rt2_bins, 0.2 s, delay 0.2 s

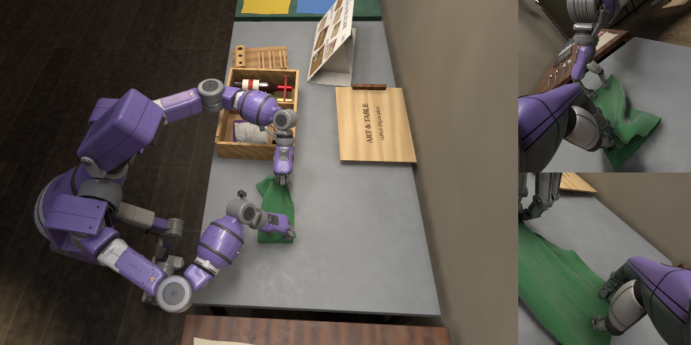R 615 -58 16, 1 0 -100, 99 16 2, 29, tips 17 25 124, 21 69 126, 3 70 125, -12 70 122. L 611 126 55, 0 -10 -100, -2 99 -10, 0, tips 15 -38 126, 22 -51 126, 4 -51 126, -13 -47 122. Base. Camera 656 -617 1202, -9 56 -83, 99 9 -4

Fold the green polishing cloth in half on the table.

0 128 128 128 128 128 128 172 128 128 128 128 128 128 128 128 128 128 128 128 130 129 120 134 129 125 255 128 128 128 128 128 128 128 128 128 128 128 128 128 128 128
